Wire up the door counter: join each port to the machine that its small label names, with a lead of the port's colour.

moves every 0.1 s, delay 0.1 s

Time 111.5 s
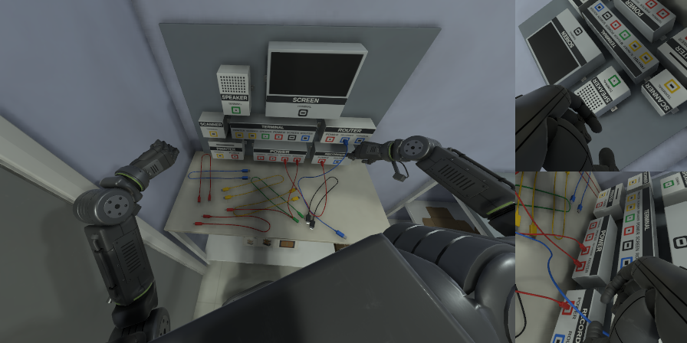C552 R596624357521589540411500546013t514521590i515557592m505537562r492534555l482533550e621575258 L432585335458517589409500458010t514477590i514444591m506464562r492467555l482467550e440626234 E478552

R496516461499532501500e471552455
R495524465499532502500e466551461
R495531468499532502500
R494535469499532502500
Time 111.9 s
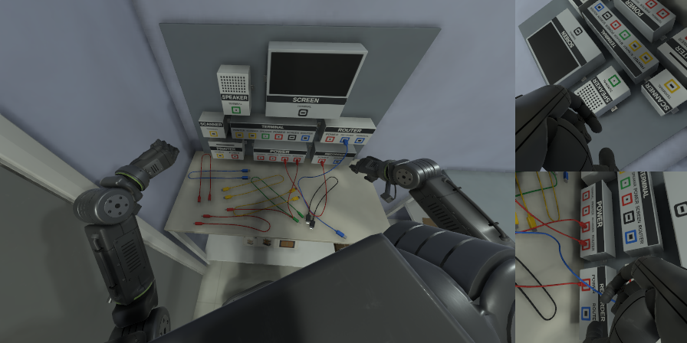C552 R595629343533590528436500577013t514521590i515557592m505537562r492534555l482533550e612591242 L433585335458517589409500458010t514477590i514444591m506464562r492467555l482467550e440626235 E478552

R494537470499532502500
R494538471499532502500e452538477
R495538472499532502500e450534480
R495538472499532502500e447531482
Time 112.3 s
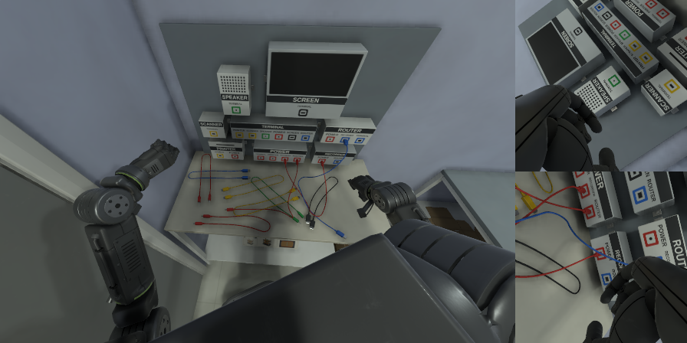C552 R594642332538591513470499595013t514521590i515557592m505537562r492534555l482533550e597606231 L433585335458517589409500458010t514477590i514444591m506464562r492467555l482467550e440626235 E478552

R494538471499532502500e450525484
R494538471499531502500e459517486
R494538471500531501500e468511489
R495539472500531501500e475508493
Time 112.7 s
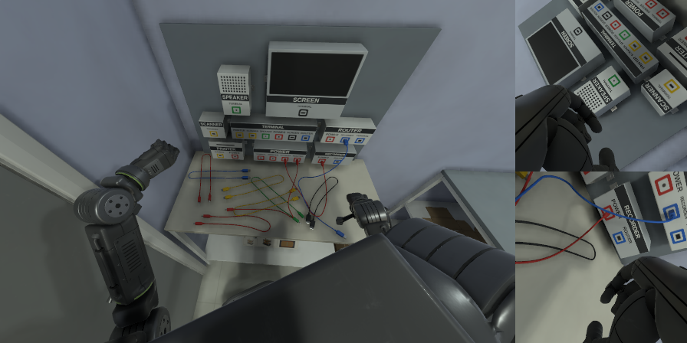C552 R592656322537593497509500600013t514521590i515557592m505537562r492534555l482533550e580615225 L433585335458517589409500458010t514477590i514444591m506464562r492467555l482467550e440626235 E478552

R496539474501531501500e480507497
R497540476501531502500e484507502
R497536480501528502500e489506505
R498529484501523501500e489507507
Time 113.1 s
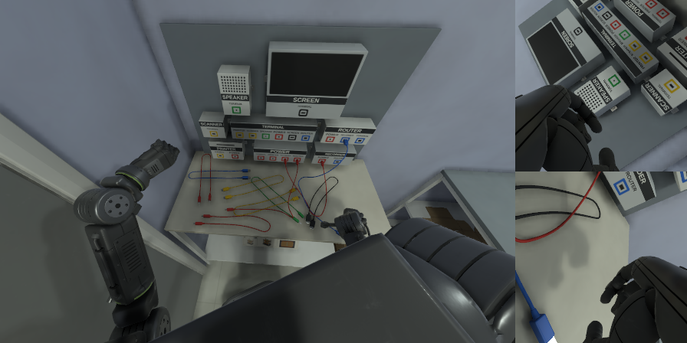C552 R591670312532593484545500589013t514521590i515557592m505537562r492534555l482533550e572618224 L433585335458517589409500458010t514477590i514444591m506464562r492467555l482467550e440626235 E478552

R499519490500515501500
R499510494
hold
hold
